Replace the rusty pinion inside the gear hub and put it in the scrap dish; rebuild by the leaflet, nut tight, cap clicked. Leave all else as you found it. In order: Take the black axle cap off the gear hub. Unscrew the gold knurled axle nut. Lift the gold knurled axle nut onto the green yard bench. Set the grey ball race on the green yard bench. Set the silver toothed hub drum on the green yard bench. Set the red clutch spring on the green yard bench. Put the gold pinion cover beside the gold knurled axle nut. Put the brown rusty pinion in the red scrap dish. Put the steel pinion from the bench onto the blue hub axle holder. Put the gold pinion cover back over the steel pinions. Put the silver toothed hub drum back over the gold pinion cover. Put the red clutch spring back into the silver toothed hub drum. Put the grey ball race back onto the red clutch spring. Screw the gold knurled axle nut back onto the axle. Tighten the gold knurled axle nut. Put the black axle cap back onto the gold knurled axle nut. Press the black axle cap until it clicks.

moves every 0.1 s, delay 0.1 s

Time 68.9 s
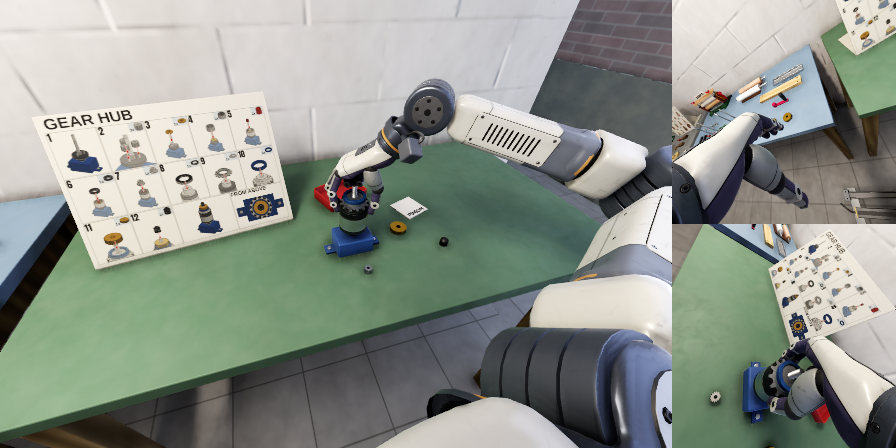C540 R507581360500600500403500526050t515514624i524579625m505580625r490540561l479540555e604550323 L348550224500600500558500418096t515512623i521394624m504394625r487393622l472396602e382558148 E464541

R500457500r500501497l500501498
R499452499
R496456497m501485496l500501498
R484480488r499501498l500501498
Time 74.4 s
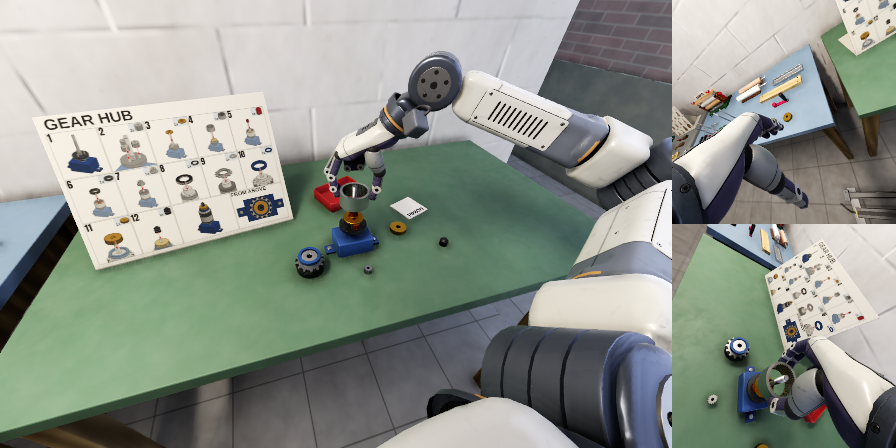C540 R507570361500600500403500526051t515514624i524579625m506579625r490540560l479540554e602547325 L348550224500600500558500418096t515512623i521394624m504394625r487393622l472396602e382558148 E464541

R509469496
R521492491
R534517486r499501499l500501499
R541533483
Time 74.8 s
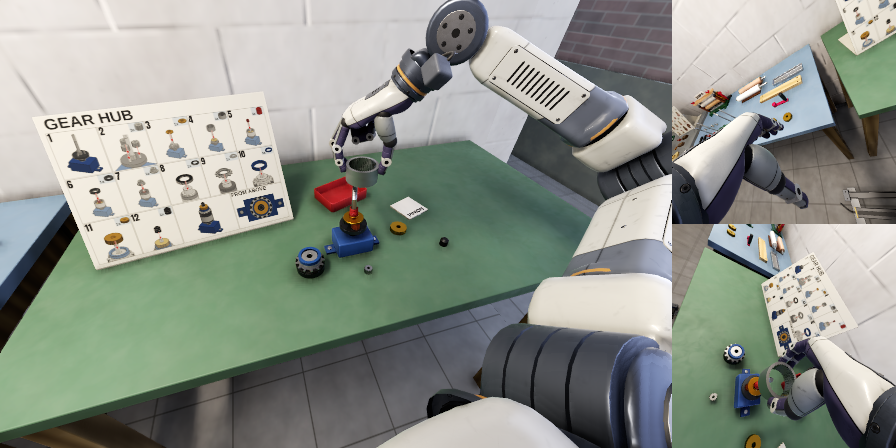C540 R511559359500600500403500526051t515514624i524579625m506579625r490541557l479540552e602546325 L349550224500600500558500418096t515512623i521394624m504394625r487393622l472396602e383558148 E464541

R542536483
R538537484r500502499l500501499e521541464
R534538485
R528540488
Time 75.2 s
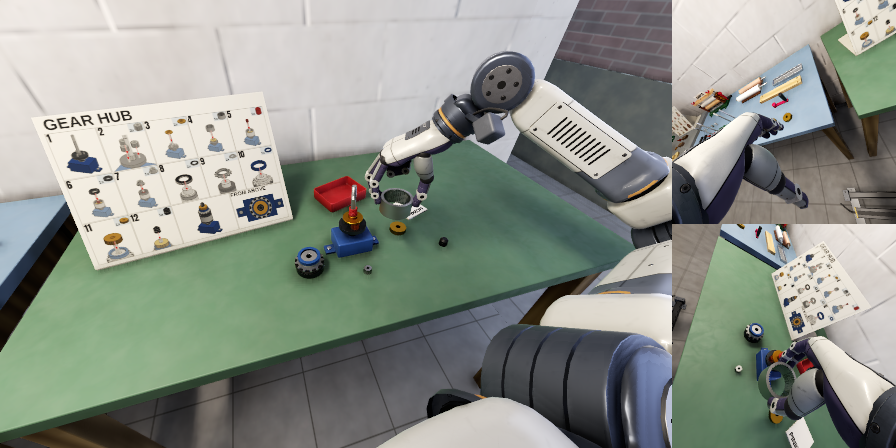C540 R527573352500600500403500526051t515514624i524579625m506579625r490542556l478542552e613562310 L348550224500600500558500418096t515512623i521394624m504394625r487393622l472396602e382558148 E464541

R522542491
R515543493
R510543495e506517474
R505536498e503511483
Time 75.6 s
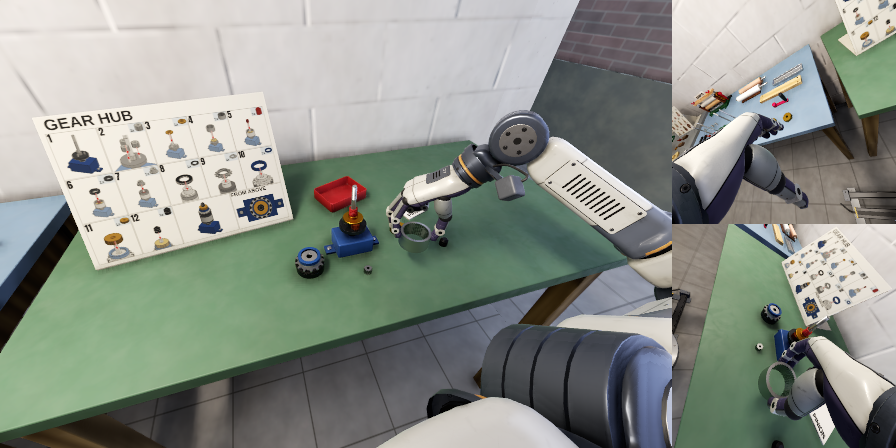C540 R537590348500600500403500526051t515514624i524579625m506579625r490543556l478542551e618573296 L348550224500600500558500418096t515512623i521394624m504394625r487393622l472396602e382558148 E464541

R502526499t502518497i499491499m500491498e502506489
R500515500t501507500i500496500m500496500e501502495
R500507500t500499500i500501500m500501500
Rt500497500i500503500m500503500
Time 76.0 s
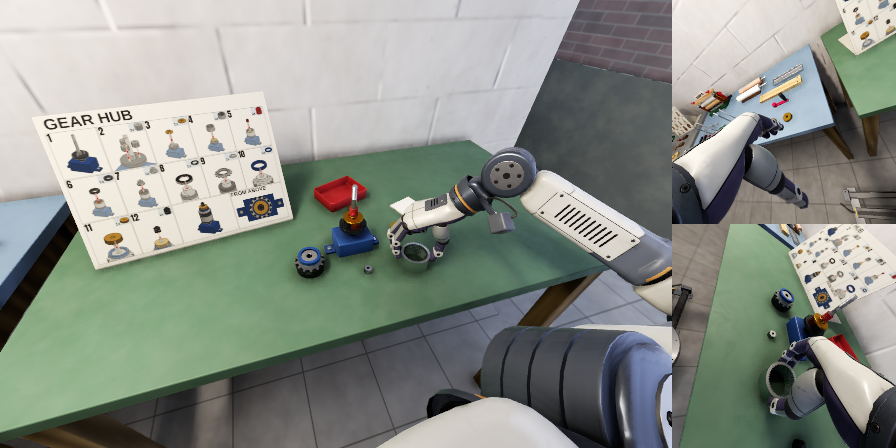C540 R538602347500600500403500526051t515513624i524579625m506580626r490543556l478542551e619576290 L348550224500600500558500418096t515512623i521394624m504394625r487393622l472396602e382558148 E464541

R500500500t500496500i500505500m500505500
Rt500491500i500509500m500509500r500499502l500500502
Rt500493500m500507500r500498506l501498505
Rt500496500r500499504l501497506
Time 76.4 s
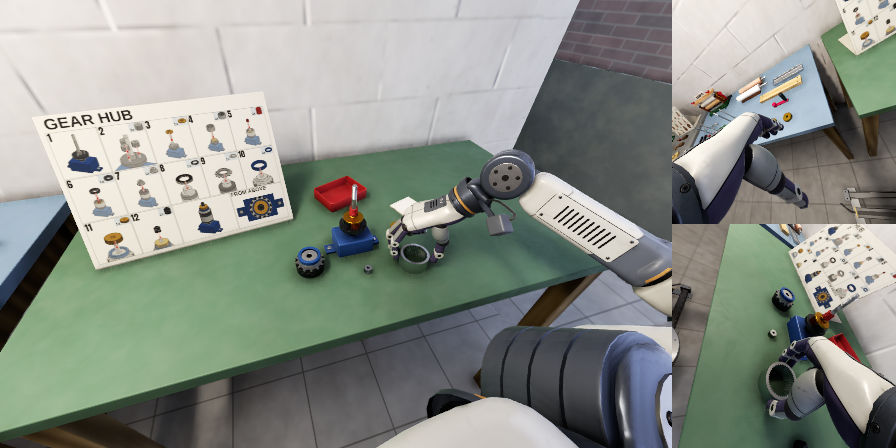C540 R538603347500600500403500526063t515508625i524585626m506585626r490543556l478542551e619576290 L348550224500600500558500418096t515512623i521394624m504394625r487393622l472396602e382558148 E464541

R500497500r500497504l500499503
R500490500t500501500r500498504l500500502
R499478500t500510500i500489500m500489500r500499505l501499503
R499464500t500511500i500488500m500488500l501499503e496493515
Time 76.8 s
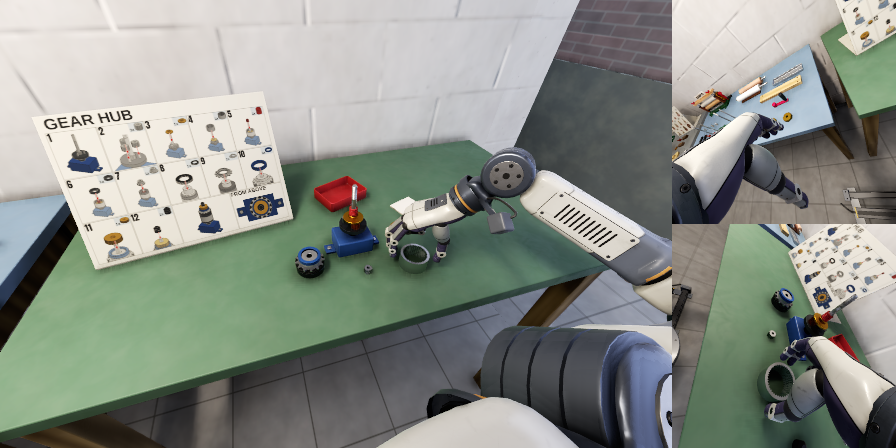C540 R538601347500600500403500526071t515504625i524590625m506589626r490539563l478540557e619576291 L348550224500600500558500418096t515512623i521394624m504394625r487393622l472396602e382558148 E464541

R495454502t500510500i500488500m500488500r500501502e495490522
R489450505t500510500i500488500m500488500e492482531
R481452508t500509500i500495500m500494500
R473457511t500509500i499494500m500494500
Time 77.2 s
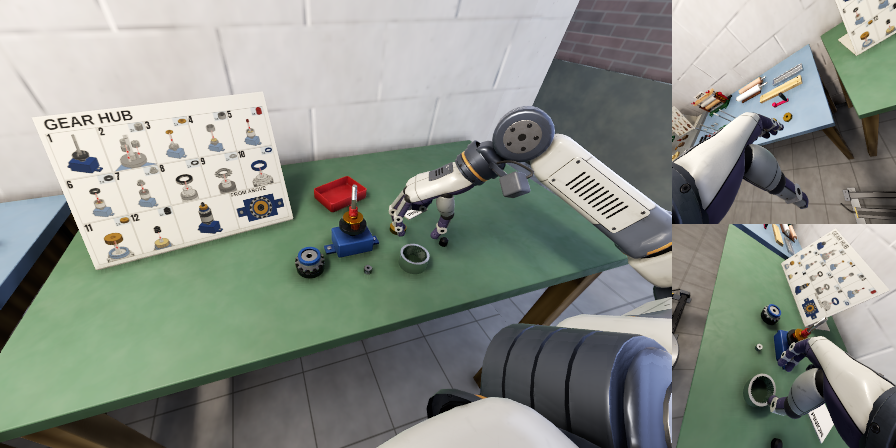C540 R536584348500600500403500526043t515516625i524574626m506574626r490540566l479539559e617572299 L348550224500600500558500418096t515512623i521394624m504394625r487393622l472396602e382558148 E464541

R466463514t500502499m500497499r500500499
R460470517t500502500r500500499
R457474518t500503499i500498499m500498499
R455476519t500502500i501500500m500501500r500500501
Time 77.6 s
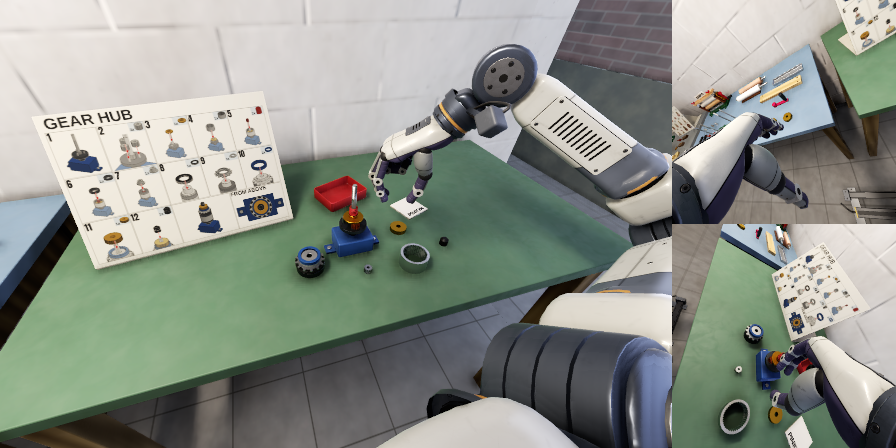C540 R523568354500600500403500526031t515523624i523569626m506569625r490540566l479539559e610557315 L348550224500600500558500418096t515512623i521394624m504394625r487393622l472396602e382558148 E464541

R461488516i500501500
R474511511
R488532505
R497542502
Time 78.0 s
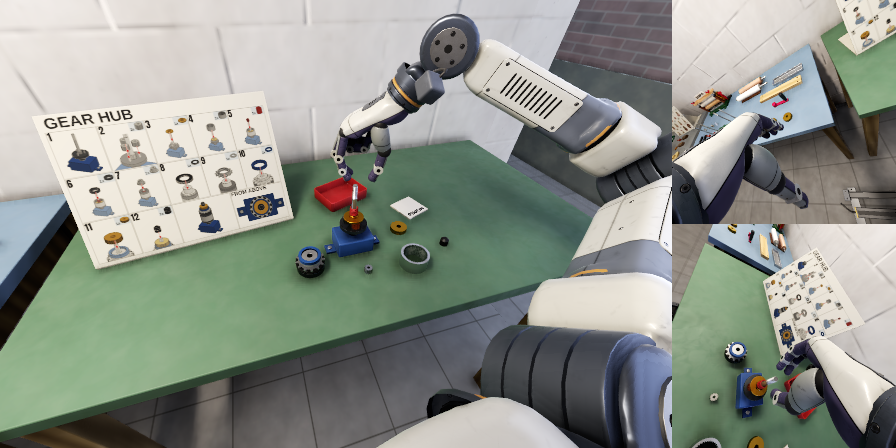C540 R508564360500600500403500526029t515525624i523569625m506569625r490540566l479539560e601546326 L349550224500600500558500418096t515512623i521394624m504394625r487393622l472396602e383558148 E464541

R500539501
R500530500
R500519500t500505500i500495500m500496500
R500511499
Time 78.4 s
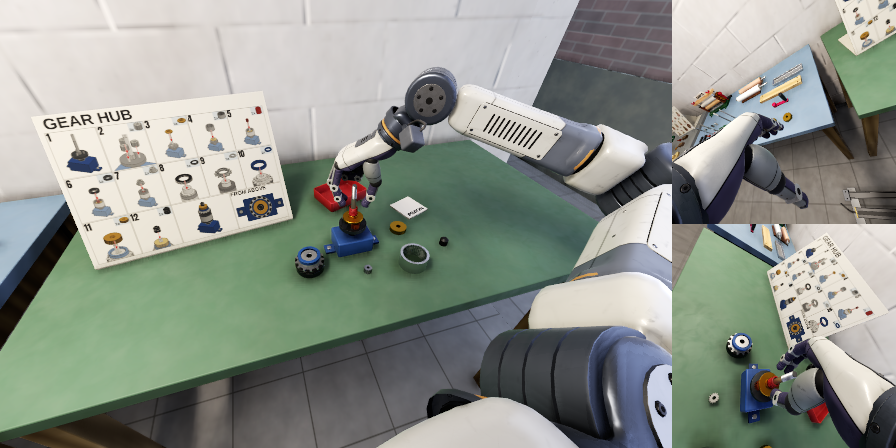C540 R507579361500600500403500526029t515525624i523569625m506569625r490540566l479539560e603549324 L348550224500600500558500418096t515512623i521394624m504394625r487393622l472396602e382558148 E464541

R501505500i500495500m500496500
Rt500504500i500495500m500496500
Ri500495500m500496500
Rt500504500i500495500m500496500
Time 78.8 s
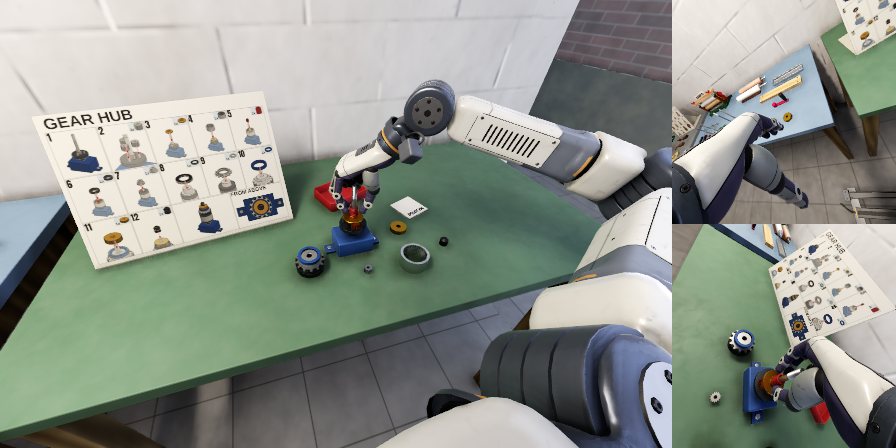C540 R507582361500600500403500526018t515530624i523563625m506564625r490540566l479539560e604550323 L348550224500600500558500418096t515512623i521394624m504394625r487393622l472396602e382558148 E464541

Rt500504500i500495500m500496500
Rt500499500i500498500m500496500
Rt500499500i500500499m500495500
Rt500502499i500497499m500500499
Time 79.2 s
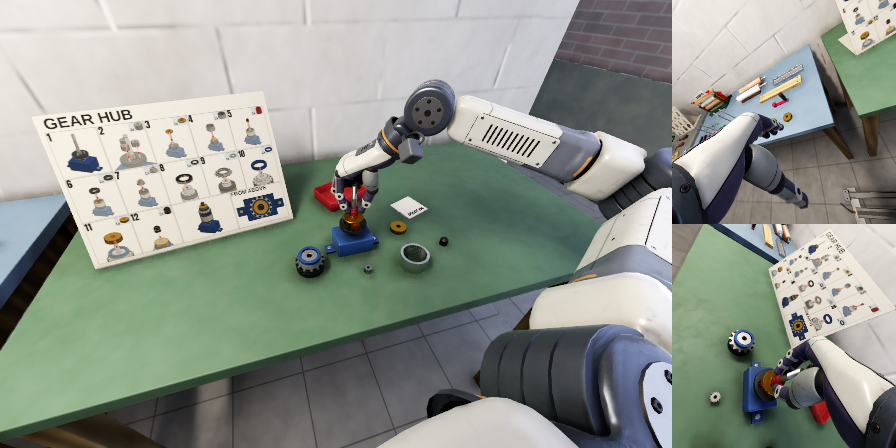C540 R507582361500600500403500526012t515533625i524559626m506560625r490540566l479539560e604550323 L348550224500600500558500418096t515512623i521394624m504394625r487393622l472396602e382558148 E464541

Rt500508498i500495499m500499499r500500499l500500499
Rm500499499r500500497l500500497
Rt501506499i499496499
Rr500500497l501500497
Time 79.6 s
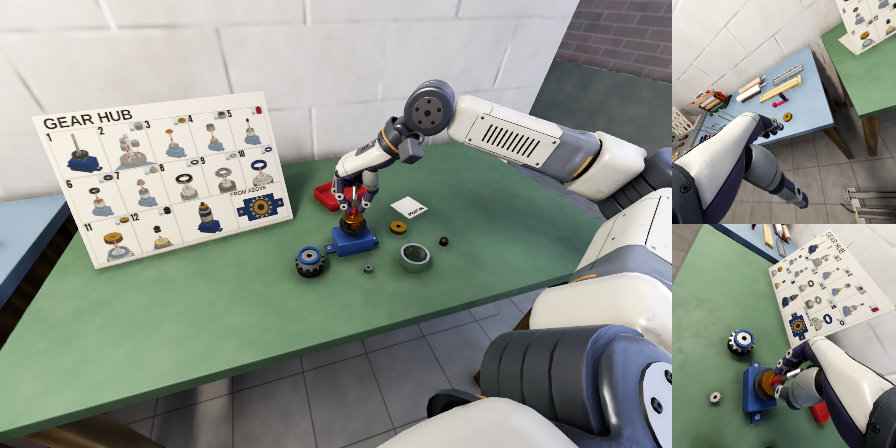C540 R507582361500600500403500526009t514534624i524558626m506559625r490540565l479539558e604550323 L348550224500600500558500418096t515512623i521394624m504394625r487393622l472396602e382558148 E464541

R500493500r500500497l501501498
R500484500m500498499l500501498
R500472500r500501498e495490503
R500462499r500501498l500501499e494487505
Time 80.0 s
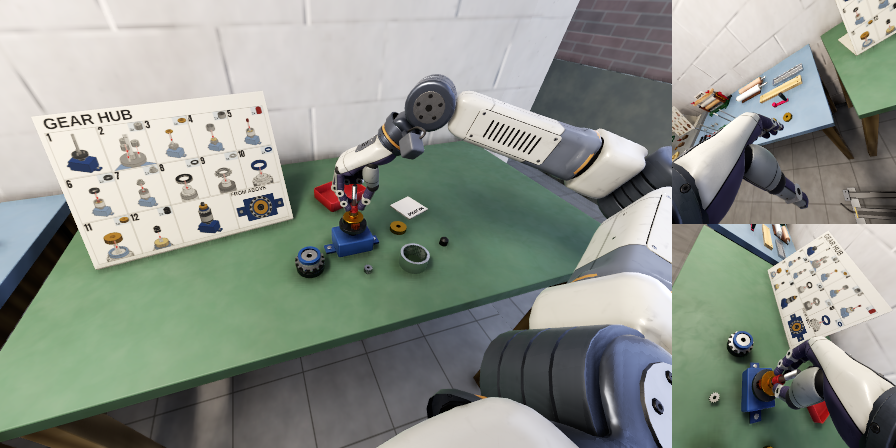C540 R507579361500600500403500526009t515534624i524558626m506559625r490540562l479540555e603550324 L348550224500600500558500418096t515512623i521394624m504394625r487393622l472396602e382558148 E464541

R500457500e492484506
R498458500
R487476499
R473499497
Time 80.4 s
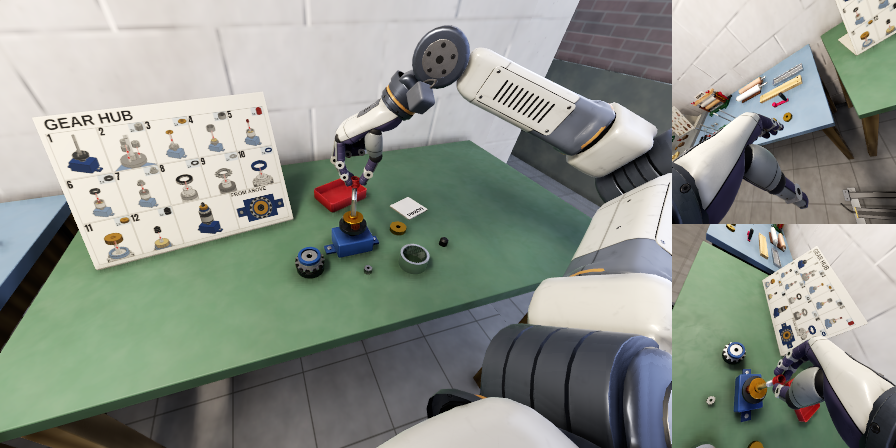C540 R507563361500600500403500526009t515534624i524558626m506559625r490541560l479541554e600544326 L348550224500600500558500418096t515512623i521394624m504394625r487393622l472396602e382558148 E464541

R462519497
R457529496
R455534496
R455534496t502506498i499495498r499501499l500500499e471489518
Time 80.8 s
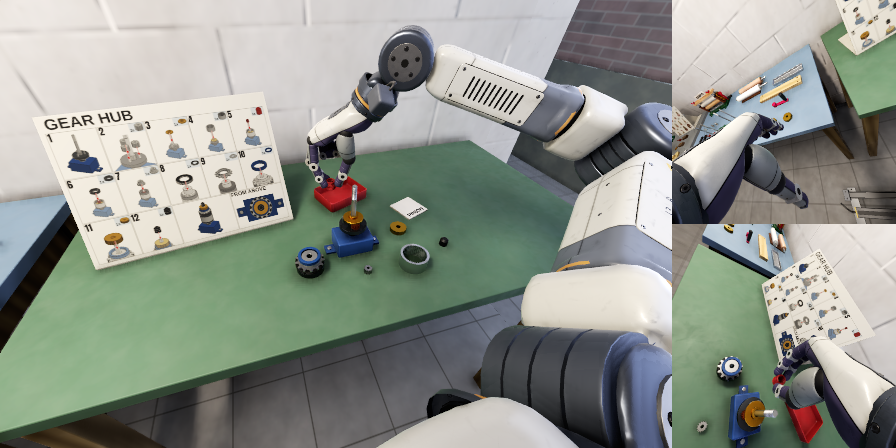C540 R493567359500600500403500526009t515534624i524558626m506559625r490541560l479541554e593539332 L348550224500600500558500418096t515512623i521394624m504394625r487393622l472396602e382558148 E464541

R456534496e468489518
R457534496r500501499
R461536496
R468538497
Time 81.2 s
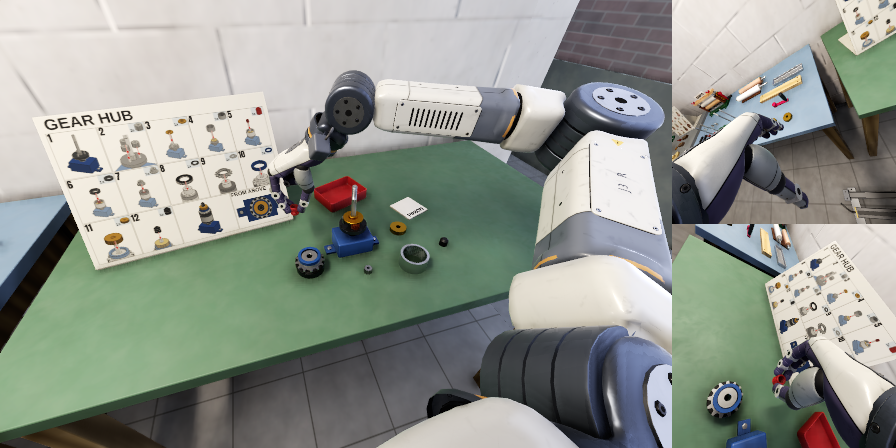C540 R475581358501600500403501526009t515534624i524557625m506558625r490542559l478541553e580535340 L348550224500600500558500418096t515512623i521394624m504394625r487393622l472396602e382558148 E464541

R477540498
R485542499e484507508
R493535499
R497525499t501505499i499496499m500499500
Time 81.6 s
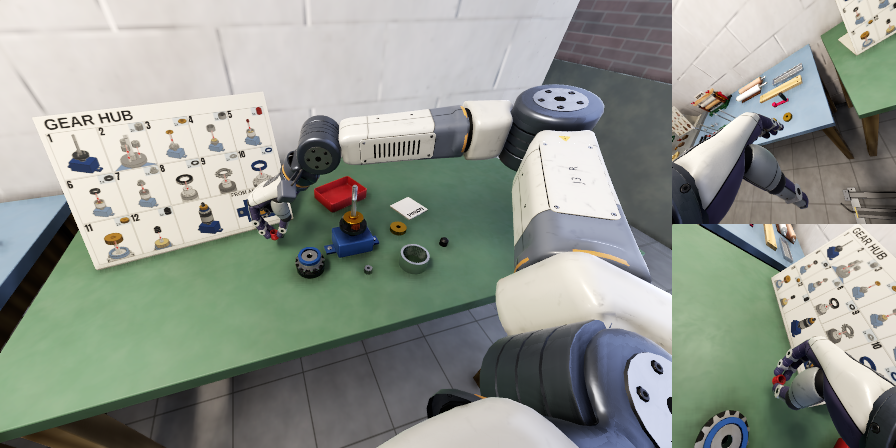C540 R465597357500600500403500526009t515534624i524557625m506558625r490542559l478541553e570537345 L348550224500600500558500418096t515512623i521394624m504394625r487393622l472396602e382558148 E464541

R500515499t500502500i500499500
R500508500t500499500i500501500m500501500
Rt500497500i500503500m500503500
Rt500495500i500505500m500505500
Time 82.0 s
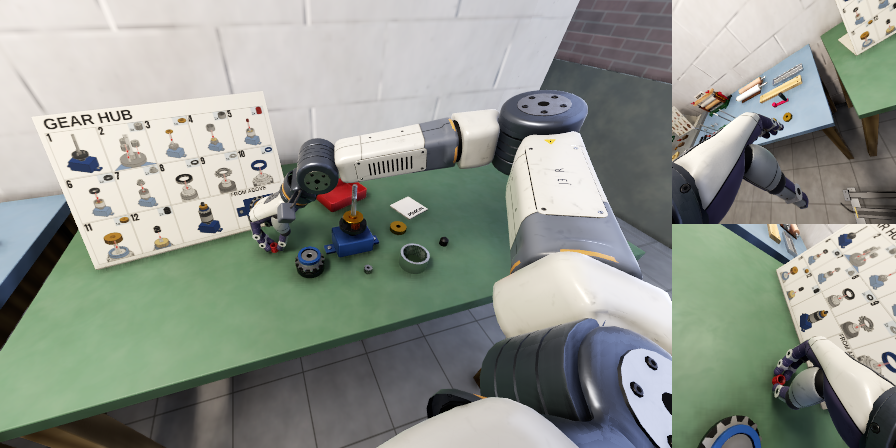C540 R464605357500600500403500526011t515533624i524558626m506559625r490542559l478541553e568539346 L348550224500600500558500418096t515512623i521394624m504394625r487393622l472396602e382558148 E464541

Rt500491500i500511500m500509500r500500502l500499502
Rt500494500i500508500l501498503
Rt500497500l500499502
R500499500t500498500i500503500m500504501r500500502l500500502
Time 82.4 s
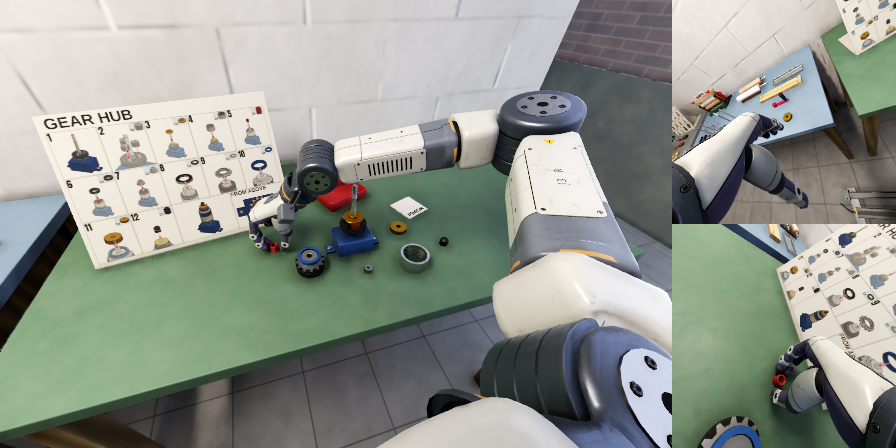C540 R464605357500600500403500526027t515525624i524568626m506567625r490542560l478540555e568539346 L348550224500600500558500418096t515512623i521394624m504394625r487393622l472396602e382558148 E464541

R500493500t500488500i499513500m500513501l500500502
R502485500t500488500r500500502
R512476501r500500502l500500502
R524469502
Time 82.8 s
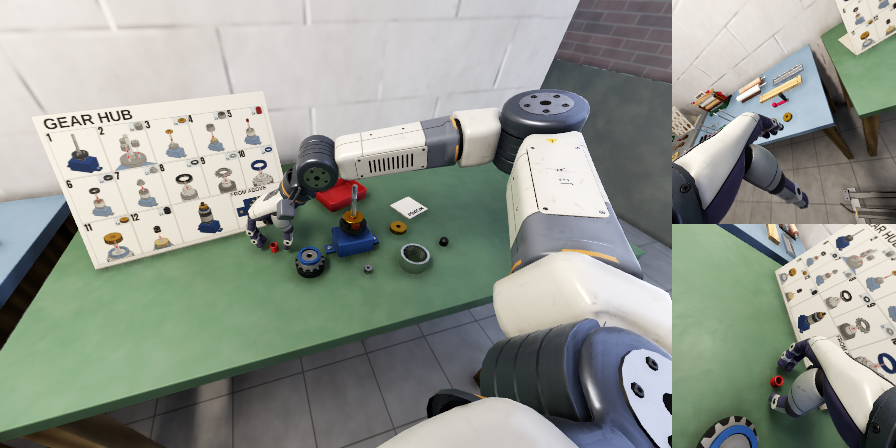C540 R464602357500600500403500526048t515516624i524579626m506579626r490542562l478539557e569538345 L348550224500600500558500418096t515512623i521394624m504394625r487393622l472396602e382558148 E464541

R534464503r500500502
R540465504r500499501l501500501
R542466504r500499501e538502479
R542466504r500499501
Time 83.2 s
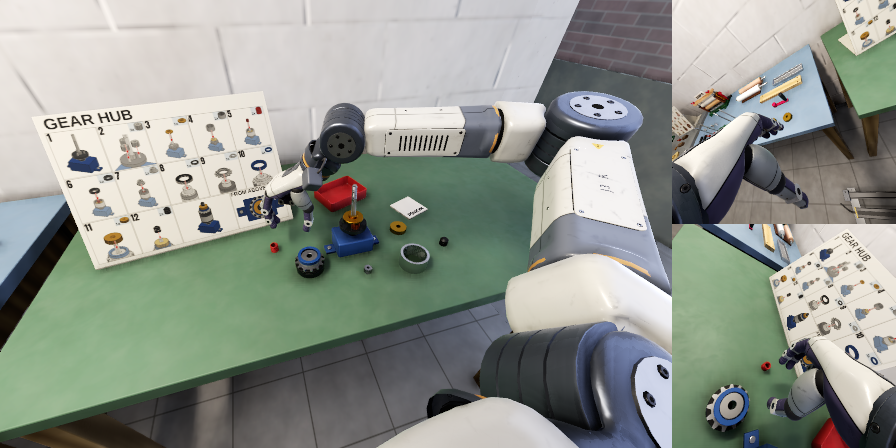C540 R476589358500600500403499526054t515512624i523581626m506581626r490542565l478539559e581539340 L348550224500600500558500418096t515512623i521394624m504394625r487393622l472396602e382558148 E464541

R541466503
R542467504
R542468504
R540471504
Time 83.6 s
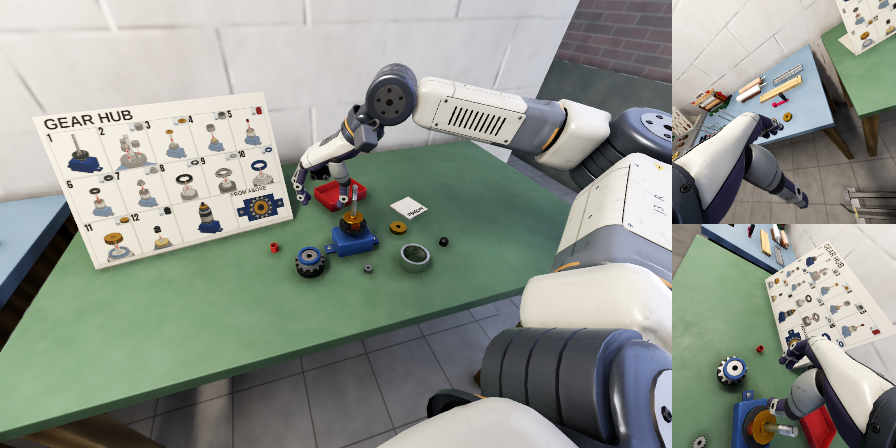C540 R494575359499600500403499526054t515512624i523581626m506581626r490541566l479539559e595542331 L348550224500600500558500418096t515512623i521394624m504394625r487393622l472396602e382558148 E464541

R530493503
R518519502
R507538502
R502542501
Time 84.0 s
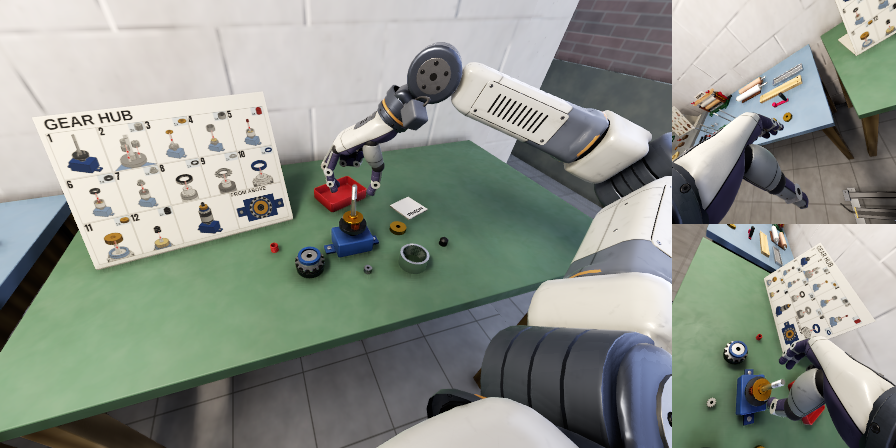C540 R506572360500600500403499526054t515512624i523581626m506581626r490541566l479539559e602547325 L348550224500600500558500418096t515512623i521394624m504394625r487393622l472396602e382558148 E464541

R500535500
R500525500t500505500i500495500m500495500
R500514500m500494500
R500508500t500505500i500495500m500494500
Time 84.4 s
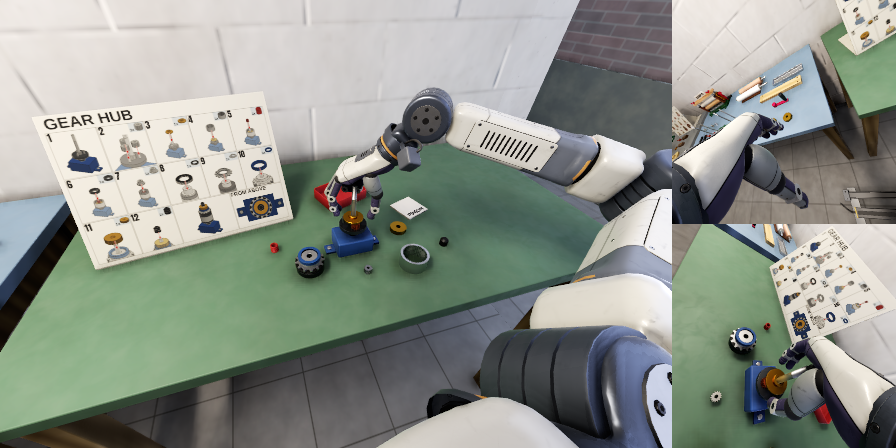C540 R507586361500600500403500526052t515513624i523580626m506580626r490541566l479539559e604551323 L348550224500600500558500418096t515512623i521394624m504394625r487393622l472396602e382558148 E464541

Rt500504500i500494500m500494500
Rt500504500i500494500m500494500
Rt500504500i500497500m500494500
Rt500504500i500500499m500500499
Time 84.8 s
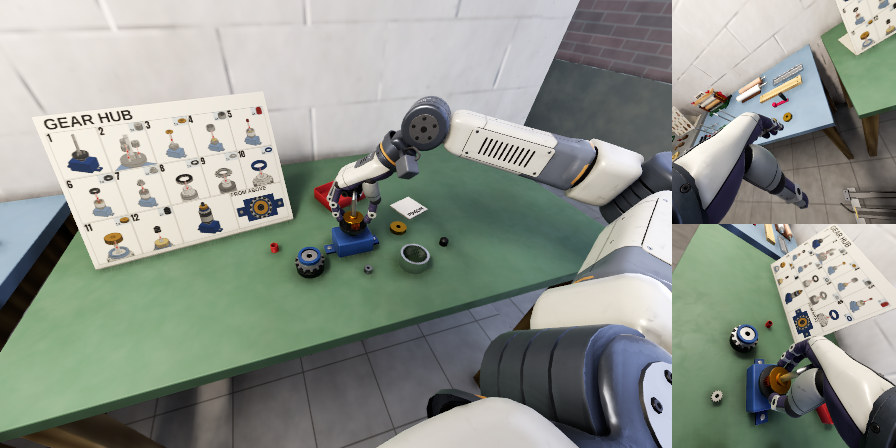C540 R507588361500600500403500526039t515519624i523574626m506573626r490541566l479539559e604551323 L348550224500600500558500418096t515512623i521394624m504394625r487393622l472396602e382558148 E464541

Rt500503499i500496499m500497498
Rt500507499i500494499m500495498r500500498l500500499
Rt501510498i499492499m500492498r500500497l500500497
R500496500i499493499
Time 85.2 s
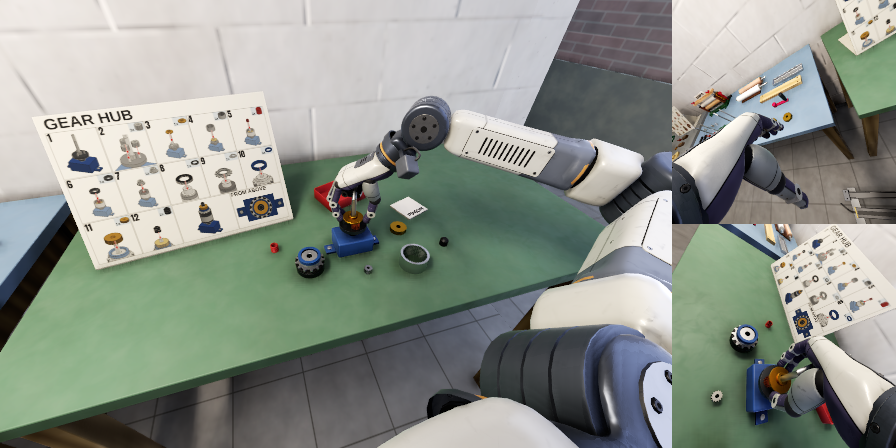C540 R507588361500600500403500526037t515521624i524573625m506572625r490541565l479539559e604551323 L348550224500600500558500418096t515512623i521394624m504394625r487393622l472396602e382558148 E464541

R500488500r500500497l501500497
R500476500r500500497
R500464500t500508499i500496499m500496499l501501498
R500455499t500506499r500500497l500500498
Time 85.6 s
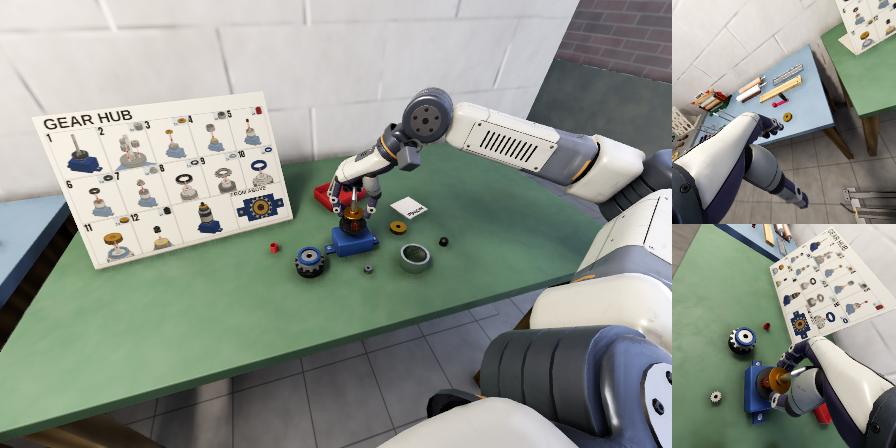C540 R507583361500600500403500526035t515521624i524571625m506571625r490540561l479539555e604550323 L348550224500600500558500418096t515512623i521394624m504394625r487393622l472396602e382558148 E464541

R500453499t500508499l500500498e492484506
R506462503t500509498r499501497l500500498
R518482509m500495498l500501498
R530505514
